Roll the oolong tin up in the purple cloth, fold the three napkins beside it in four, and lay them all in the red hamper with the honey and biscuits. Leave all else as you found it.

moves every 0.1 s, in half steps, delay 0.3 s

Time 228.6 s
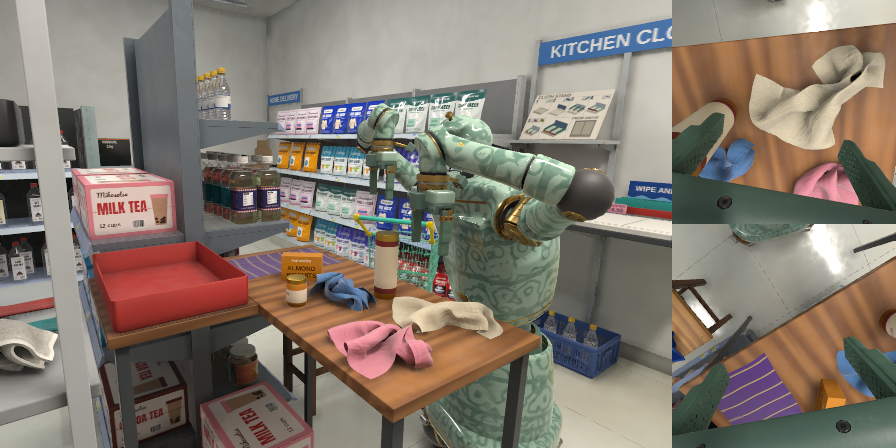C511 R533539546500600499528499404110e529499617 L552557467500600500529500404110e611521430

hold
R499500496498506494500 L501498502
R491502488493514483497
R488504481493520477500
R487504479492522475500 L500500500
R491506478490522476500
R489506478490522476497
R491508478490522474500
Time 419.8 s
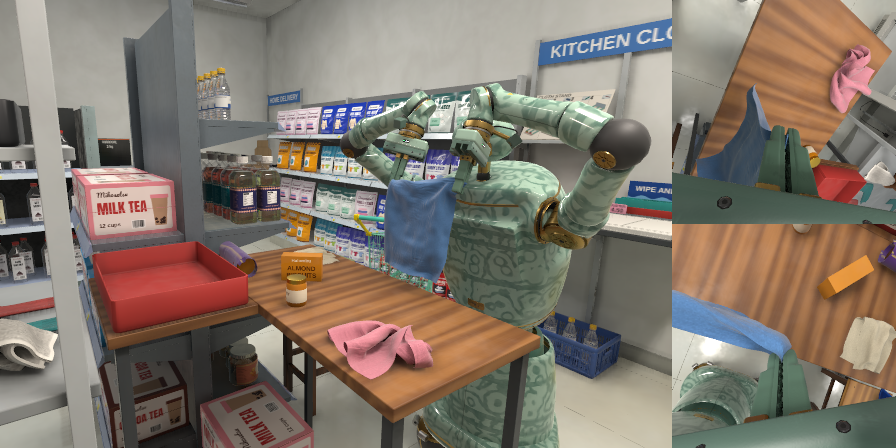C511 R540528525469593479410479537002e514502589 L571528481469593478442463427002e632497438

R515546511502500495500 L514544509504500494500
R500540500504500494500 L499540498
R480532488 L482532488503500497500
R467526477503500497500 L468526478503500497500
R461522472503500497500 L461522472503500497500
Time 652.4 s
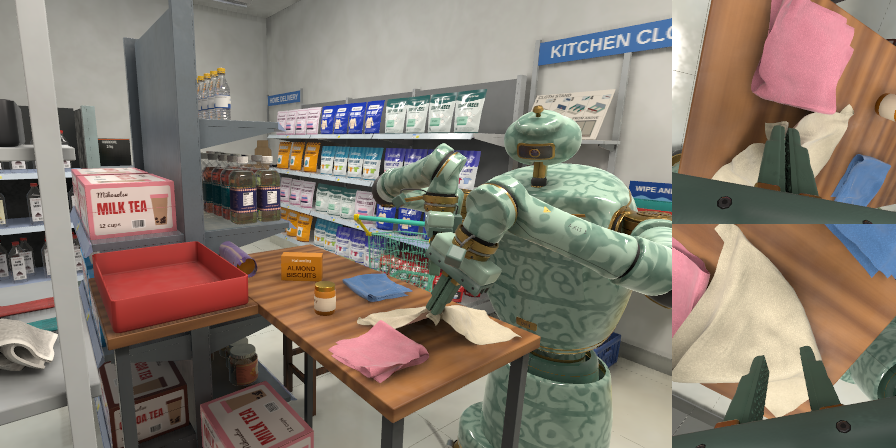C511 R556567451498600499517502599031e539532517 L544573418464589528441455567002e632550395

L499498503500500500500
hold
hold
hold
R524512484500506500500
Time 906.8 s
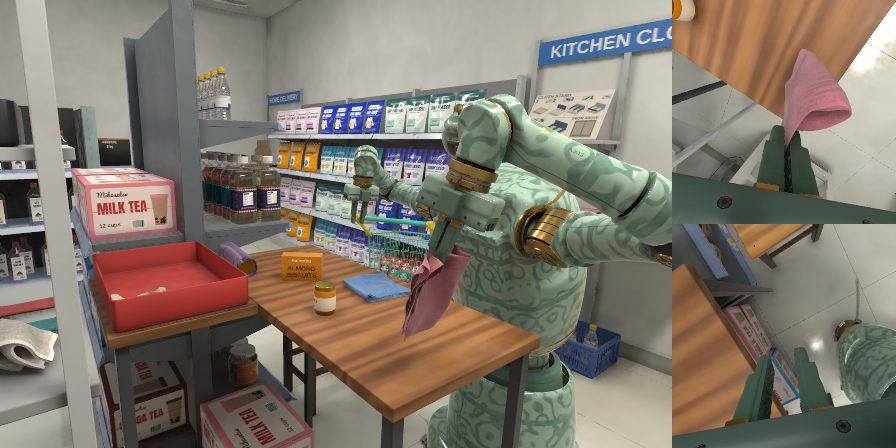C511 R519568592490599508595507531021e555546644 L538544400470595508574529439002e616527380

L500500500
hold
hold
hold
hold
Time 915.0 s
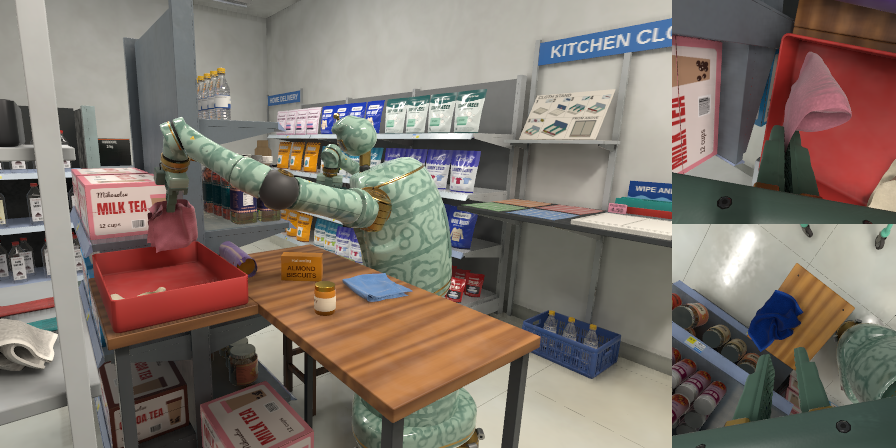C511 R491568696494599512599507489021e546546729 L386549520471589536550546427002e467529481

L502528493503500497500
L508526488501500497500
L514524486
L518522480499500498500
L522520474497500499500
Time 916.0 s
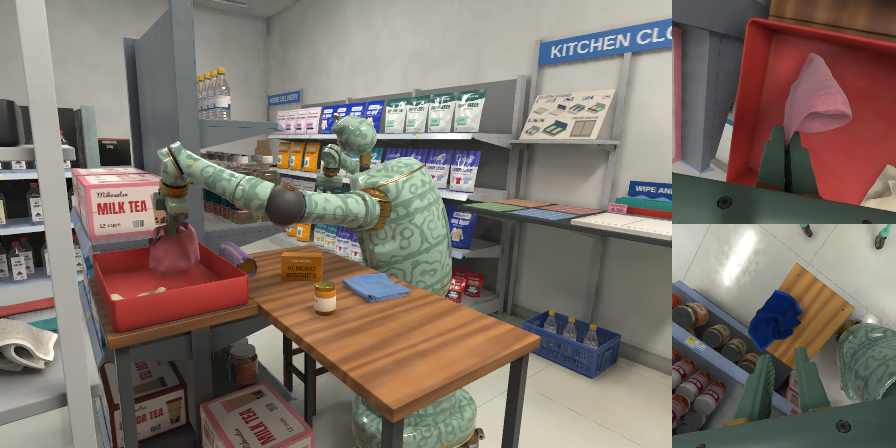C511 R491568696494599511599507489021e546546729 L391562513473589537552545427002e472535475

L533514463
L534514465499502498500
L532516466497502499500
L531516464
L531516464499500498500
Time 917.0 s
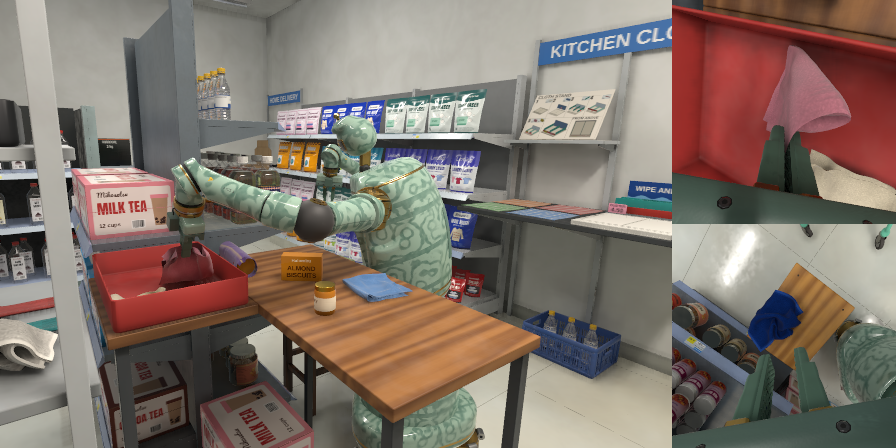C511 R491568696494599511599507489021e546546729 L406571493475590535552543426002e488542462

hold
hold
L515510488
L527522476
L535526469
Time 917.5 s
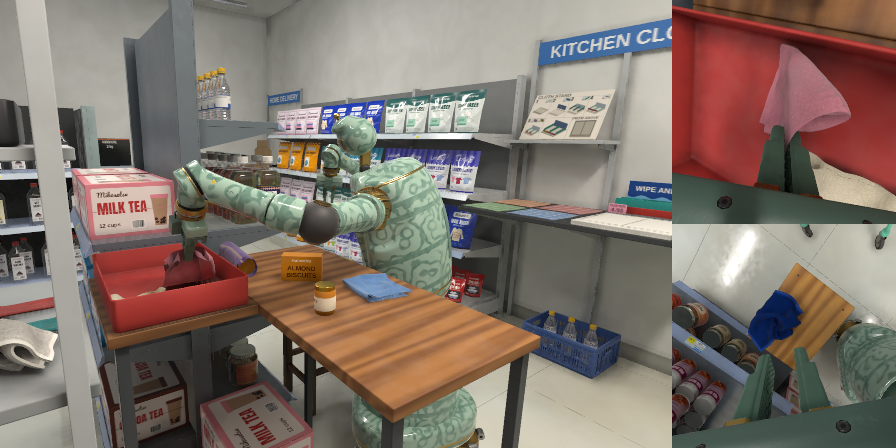C511 R491568696494599512599507489021e546546729 L408572492475590535552543426002e491542461

L532524468
L529524469
L529526469
L527524470
L526524468
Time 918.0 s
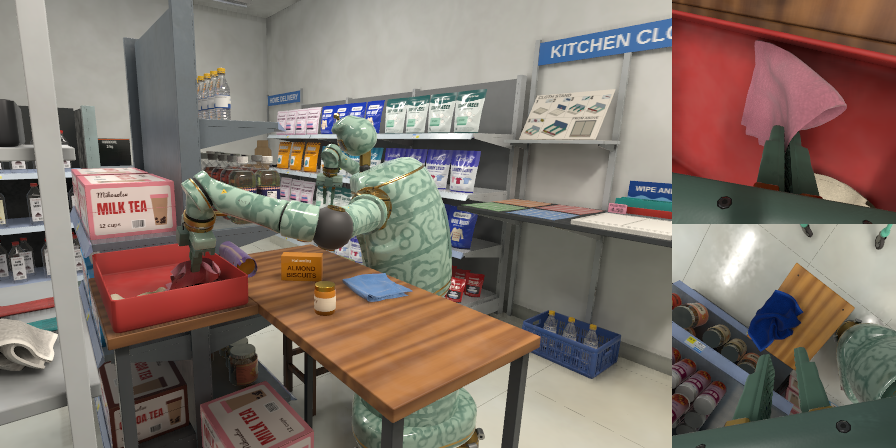C511 R491568696494599511599507489021e546546729 L416579484475590535552543426002e500545457

L524522469
L524522469
L524524469
L521522472
L515512483
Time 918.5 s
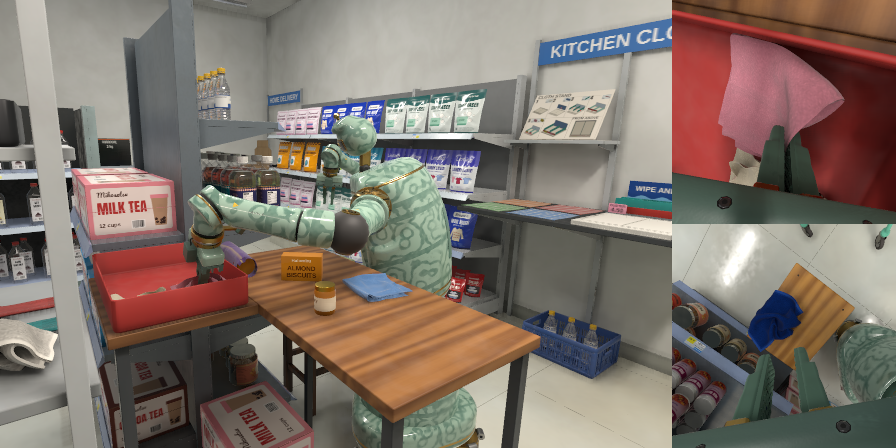C511 R491568696494599511599507489021e546546729 L422586476475590535552543426002e508546455

L506504493
hold
hold
L502502499499500498510
L502504499500500500507
L500504500500500500500
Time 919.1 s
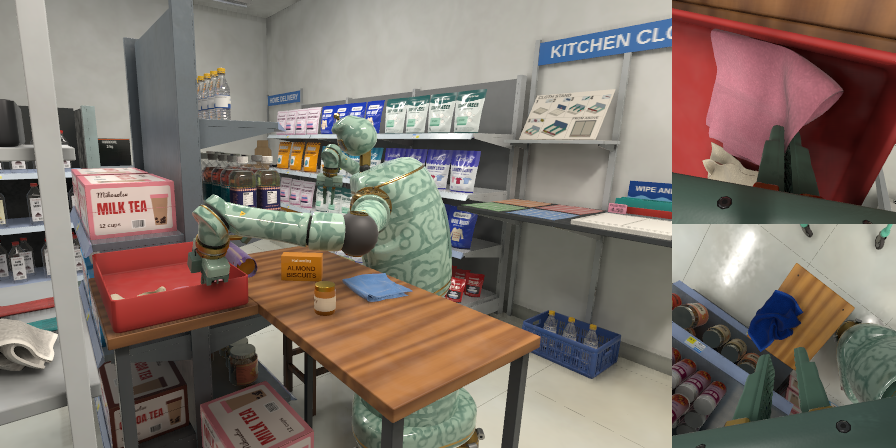C511 R491568696494599511599507489021e546546729 L425588472475590535552543426003e511547454

L500502500500500500505
hold
L502498499
L503494497
L505488496
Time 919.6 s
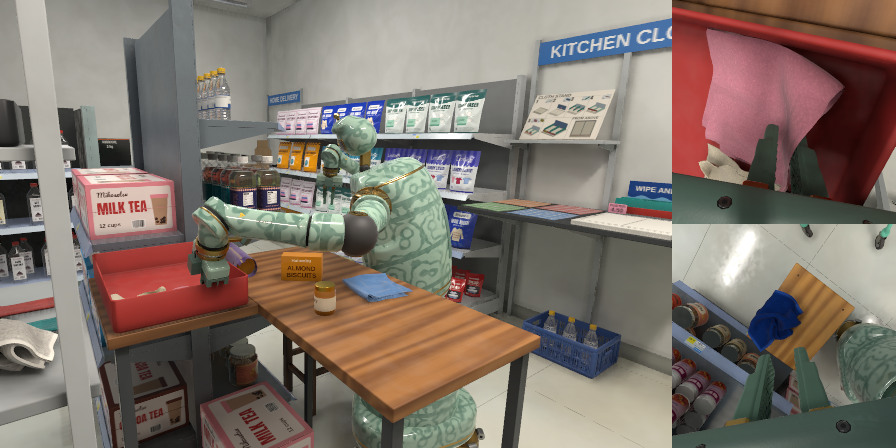C511 R491568696494599512599507489021e546546729 L425590472475590535552543426015e511547454

L504482494
L508478493500500500503
L508474488
L511468485
L512464487
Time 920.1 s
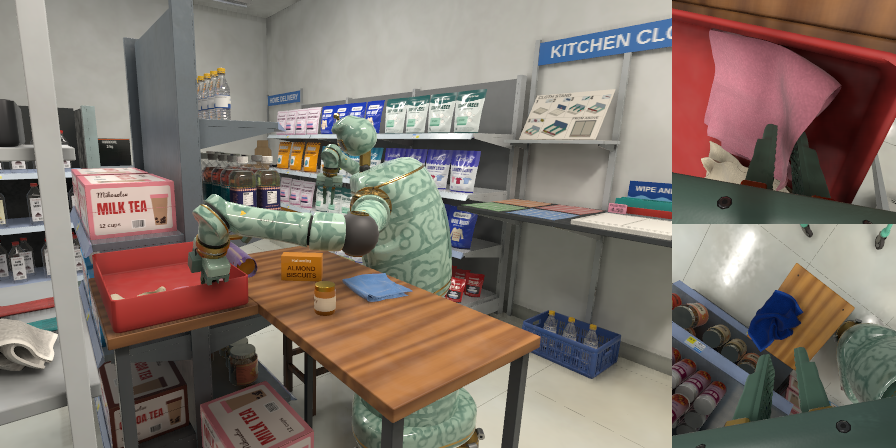C511 R491568696494599512599507489021e546546729 L426587471475590535552543426015e512546454

L511462489498500501506
L509460496496504500500
L510458504491510499505
L513458512489512500500
L517458517489512500506
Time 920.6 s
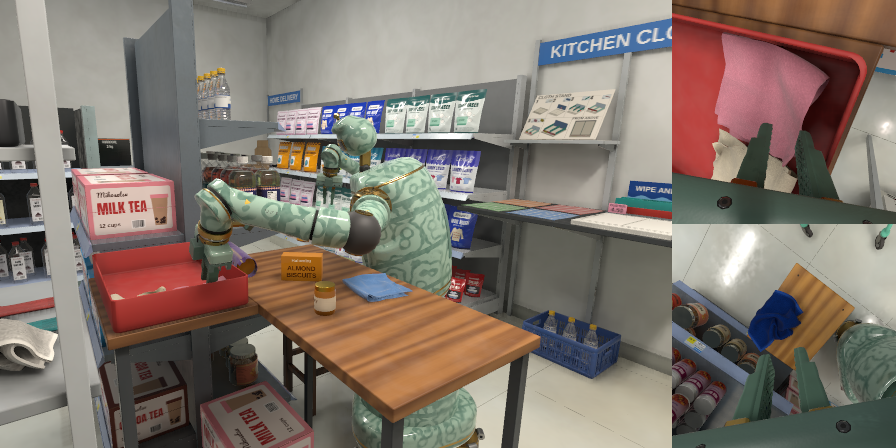C511 R491568696494599512599507489021e546546729 L428578467475591534552542426024e513546454

L523458521489510500500
L525460525489510500505
L526466526489512500500
L524474527489514500504
L523480525488518498500
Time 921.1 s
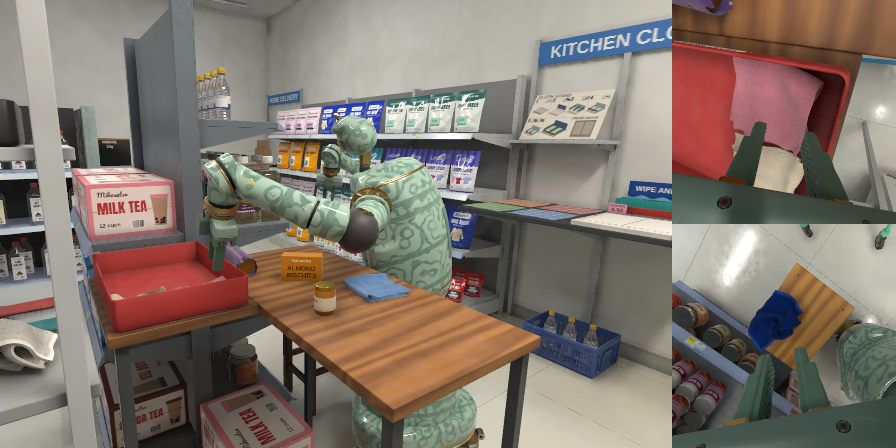C511 R491568696494599512599507489021e546546729 L433567471478594527544535417040e512545454

L521484526488524498503
L520488529488526498500
L520490529490526497503
L521488531490526497500
L520488533488526498504
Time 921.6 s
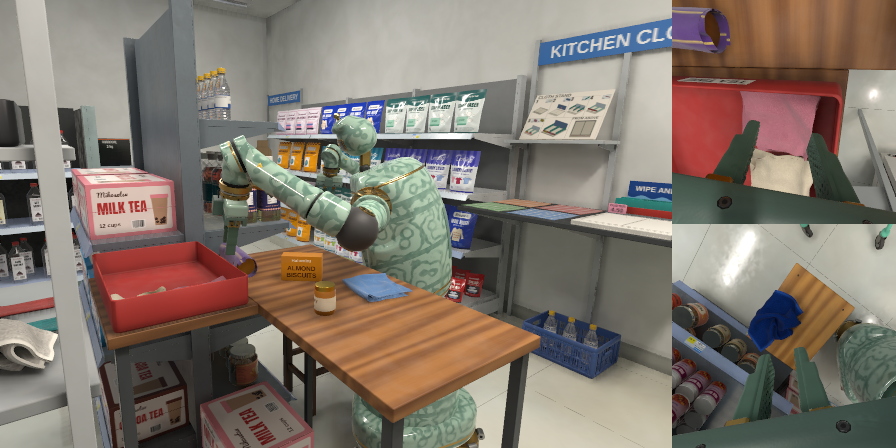C511 R491568696494599512599507489021e546546729 L439561478481596521531526409046e511544454

L518492534488526498500
L516494535489526500503
L514496529491520499500e488494503
L509496522495514498500e491494504
L508498520497512499500e492494501
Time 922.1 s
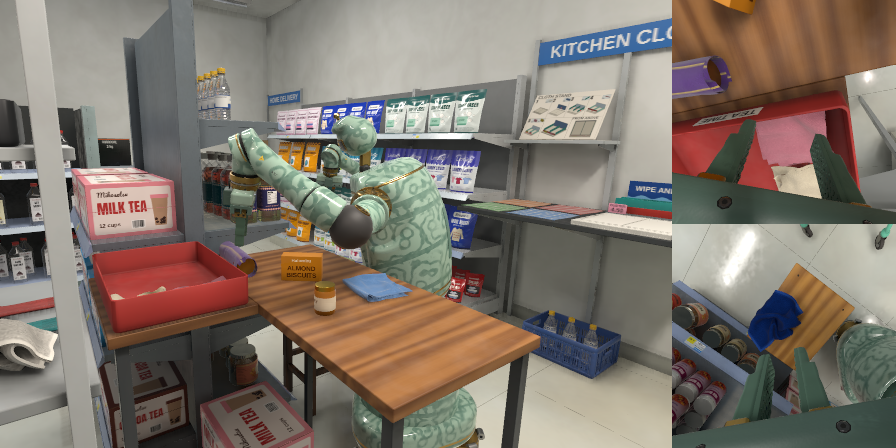C511 R491568696494599512599507489021e546546729 L444558487487598514506515401057e507543455

L507498519496512500500
L509498522493514498503
Re496506500 L513498532491520499500e491482506
L513500532491520499500
hold
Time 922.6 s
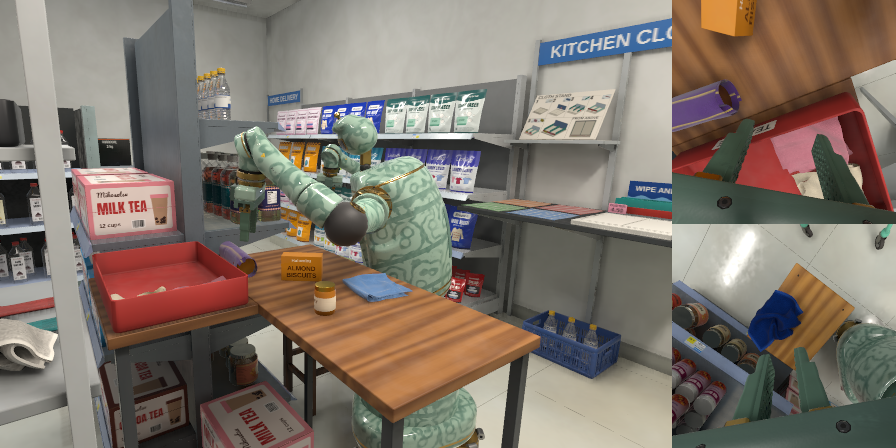C511 R491568696494599512599507489021e546545729 L446558493489599510494510401056e506542455

hold
L502498499
hold
hold
hold
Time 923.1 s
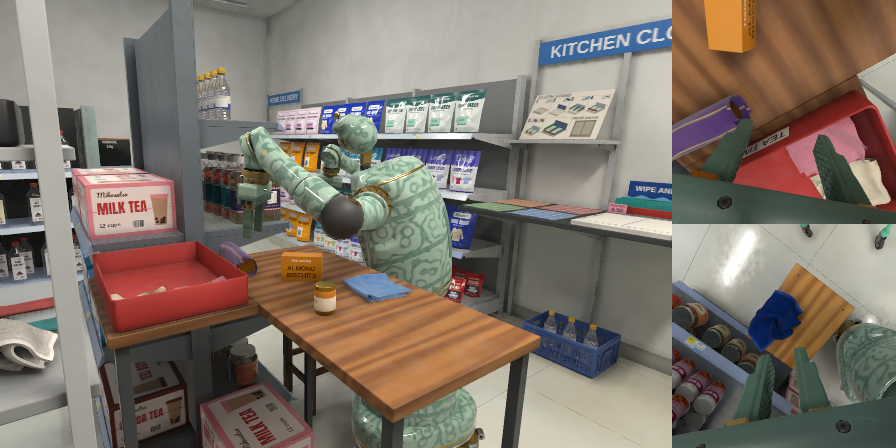C511 R491568696494599511599507489021e546546729 L448558498490599506482504402059e504538456

hold
hold
B498502503
B493507509
B488512517
B483517523
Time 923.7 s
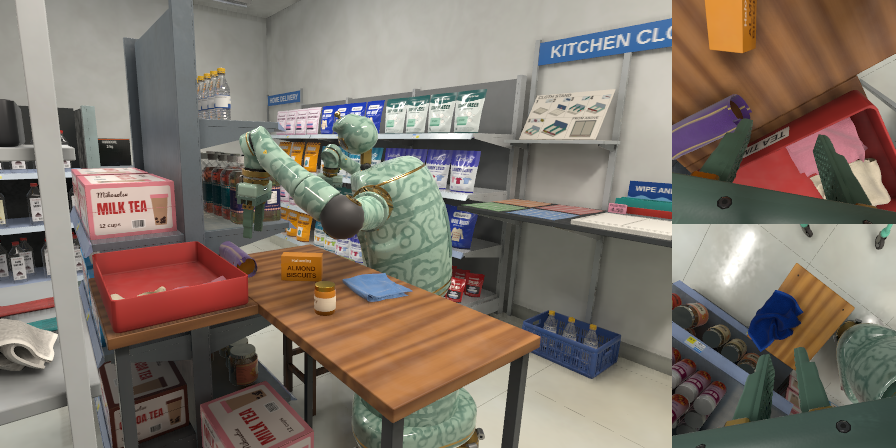C511 R491568696494599511599507489021e546546729 L448558498491599506483504402059e505538456

B479522529
B475525535
B470529540
B466533545
B463536549
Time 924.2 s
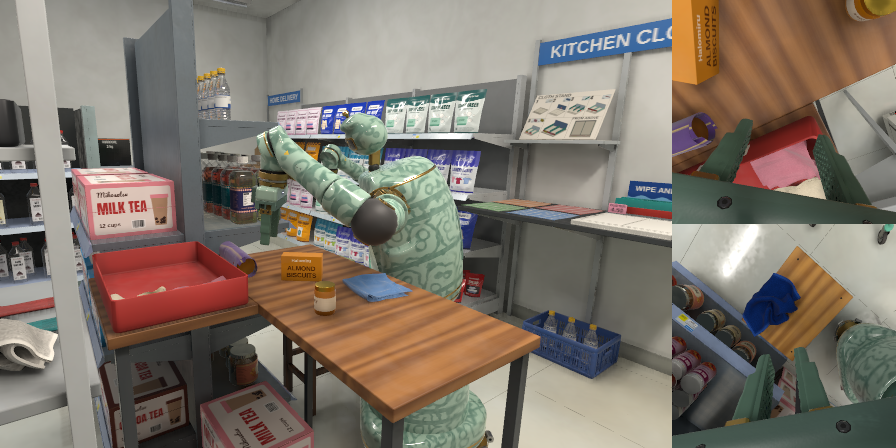C511 R490568677493599511600507499021e541546715 L466558476490599505492504400059e526538439

B461537552
B459539555
B458540557
B458540556
B457541557
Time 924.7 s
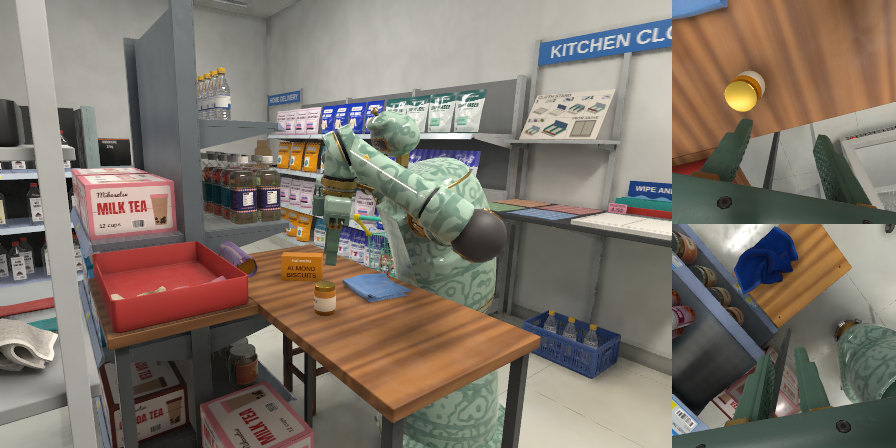C511 R493568640492599509598507517021e537546687 L507558438489599503511504401059e573538413

B458540556
B459539554
B462537551
B464535548
B468531544
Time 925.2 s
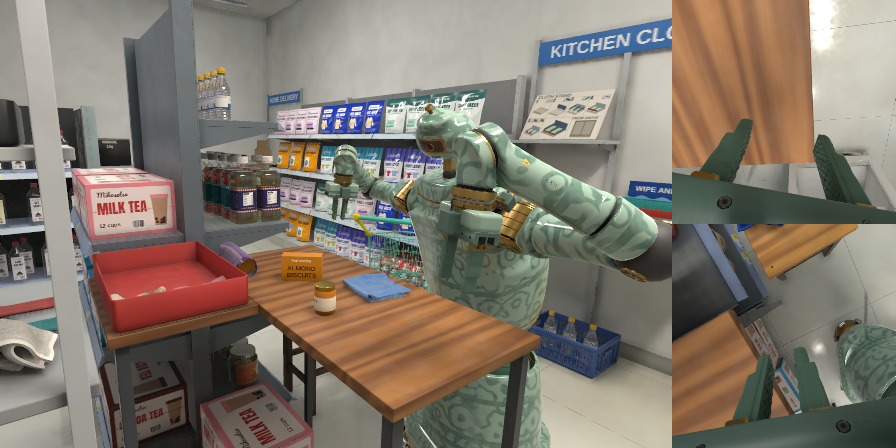C511 R505568600490599508593507537021e538546655 L561558405489599501531504405059e630538395

B471528539
B475525533
B480520527
B485515521
B490510514
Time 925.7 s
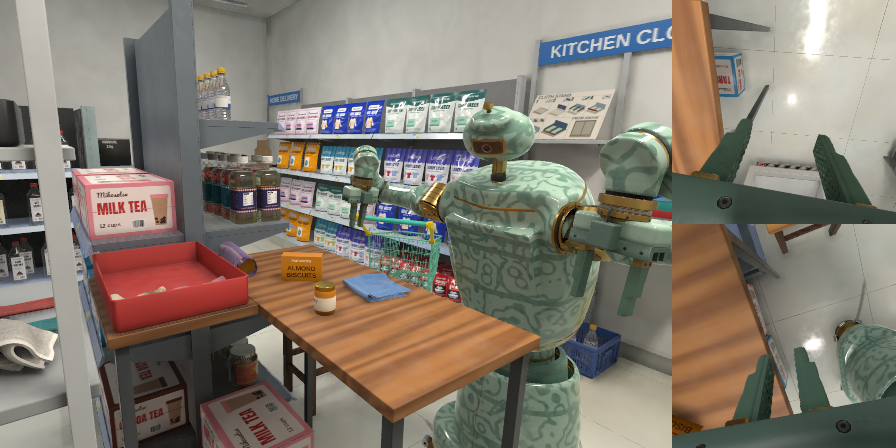C511 R518568575489599506586507550021e542546635 L602558390489599499545504411059e668538390

B495506507
hold
hold
hold
hold
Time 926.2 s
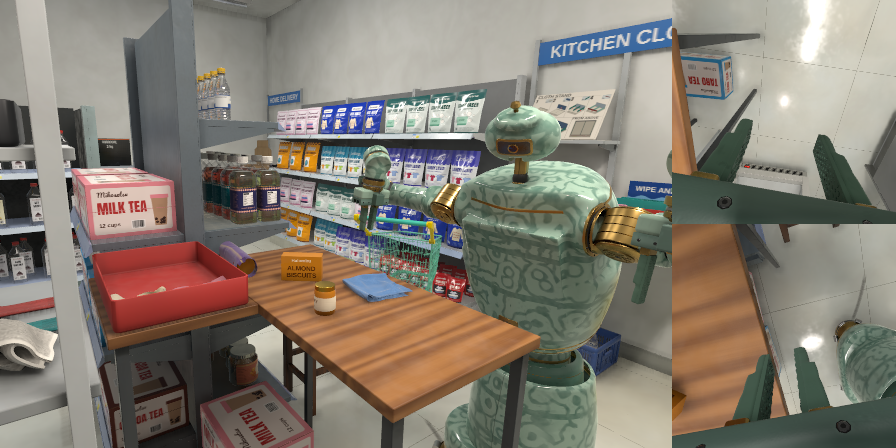C511 R524568565488599505583507555021e545546625 L618558385489599498550504413059e688538389

hold
hold
L477500529500500500503
L452500558500500500505e467472492
L441500569500502500500
L441498569
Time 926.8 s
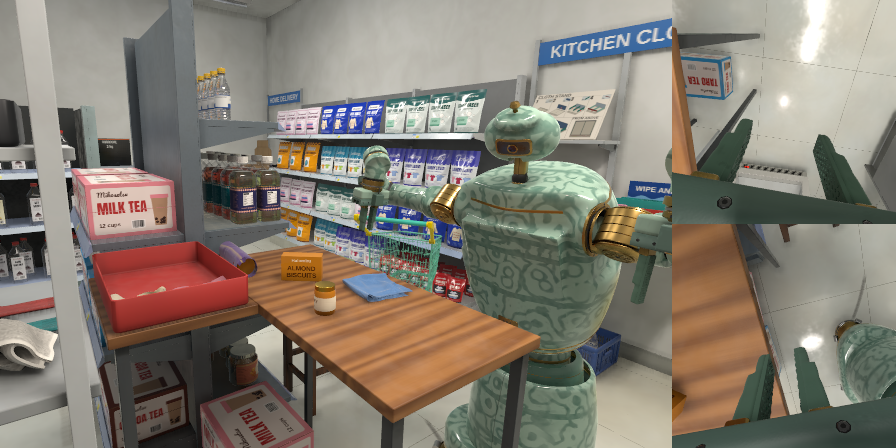C511 R524568565488599505583507555021e545546625 L617558386489599498550504413059e688538389

L441502569
L441502569501500502505
L439502569501502504500
L440502571
L439504569
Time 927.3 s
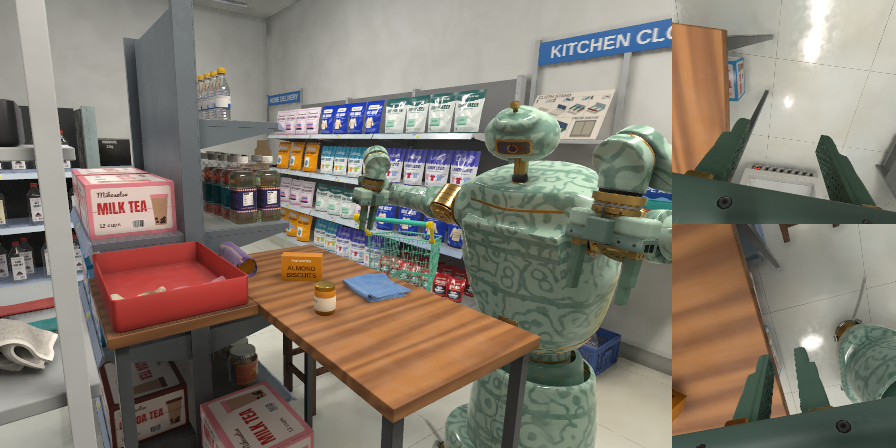C511 R524568565488599505583507555021e545546625 L600558405489599498549504413069e671528385

L439504569501500502504
L437504570
L437504570501502502500
L437504570
L437504570501502502503
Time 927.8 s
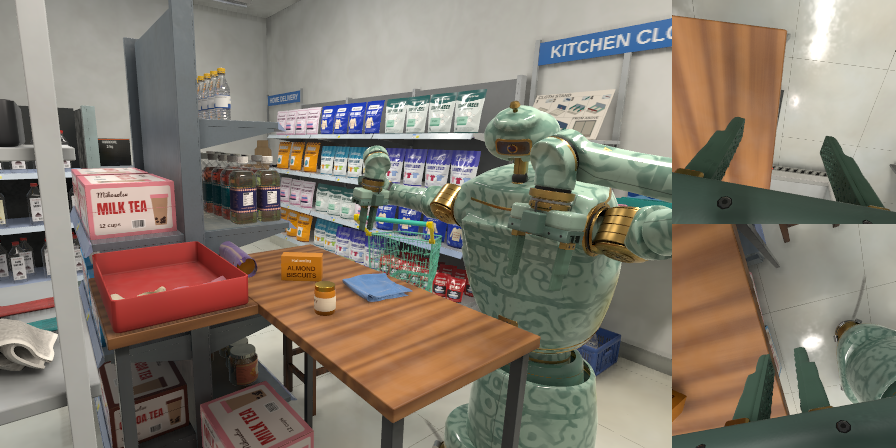C511 R524568565488599505583507555021e545546625 L584560424489599499548504412073e650520386

L437506570
L437508570502502499500
L437510568503502497500
L437512568500500496500
L437514568501500497500
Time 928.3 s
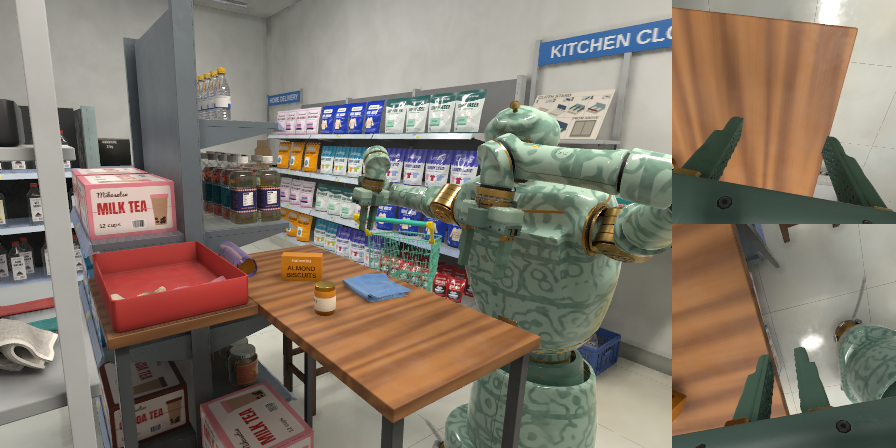C511 R524568565488599505583507555021e545546625 L569561441489599499547504412076e631515392

L436516571501502497500
L436518571501502497500e423514561
L434520572501502497503
L433522570501502497500
L433524570499500498500
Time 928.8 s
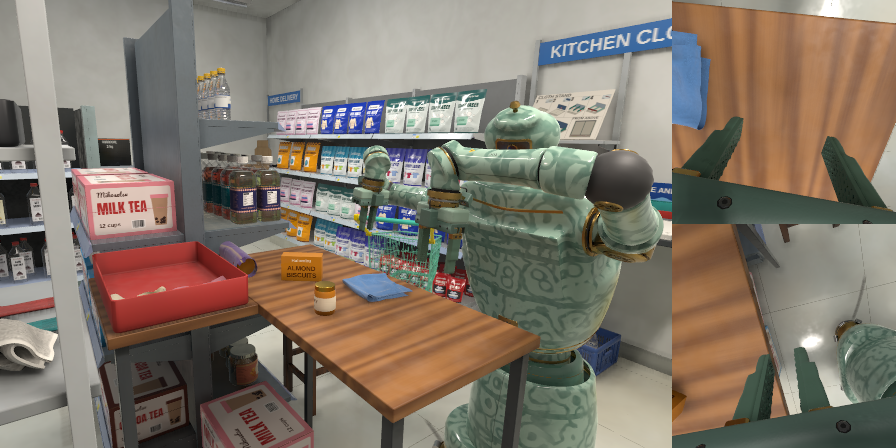C511 R524568565488599505583507555021e545546625 L552565460494600500546502411076e609513407

L433524570499500498500
L431524570501502497500
L431526570501502497500
L437526564499502498500
L461516542500500500500
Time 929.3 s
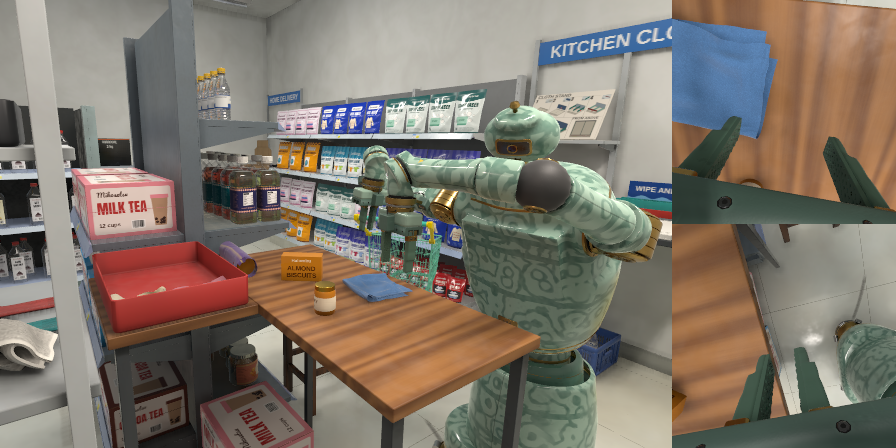C511 R524568565488599505583507555021e545546625 L534572479498600500545501411079e591518427

L487504516
hold
hold
hold
hold
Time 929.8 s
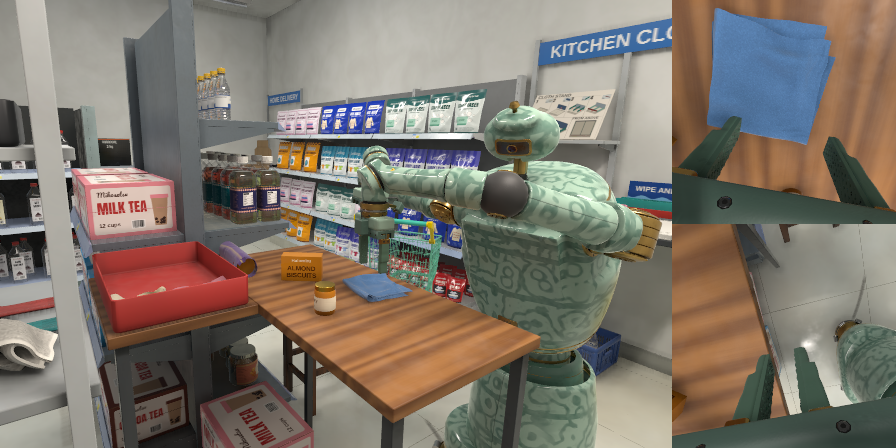C511 R524568565488599505583507555021e545546625 L524576489500600500544500410079e582524446

Re494512496 L497514510
L495528521500500500497
L494534524
L495526521
L498526518
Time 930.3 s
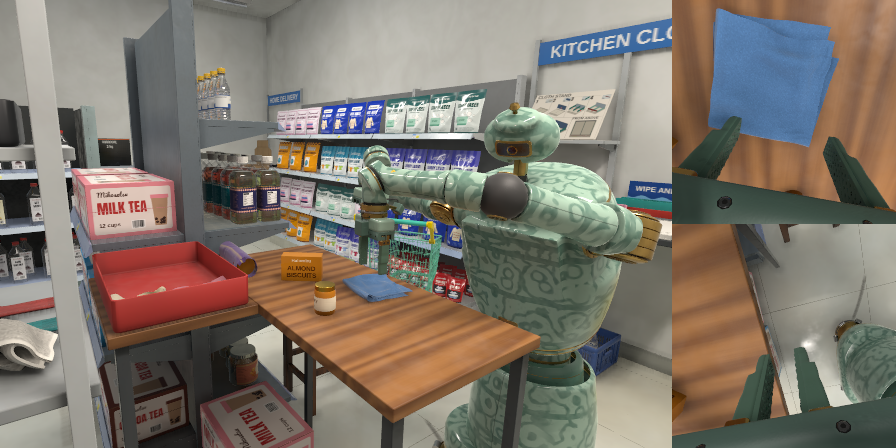C511 R524568565488599505583507555021e545547625 L523579491500600500544500410079e581525446

L498528512
L499526509
L500522506
L500520504
L500520504
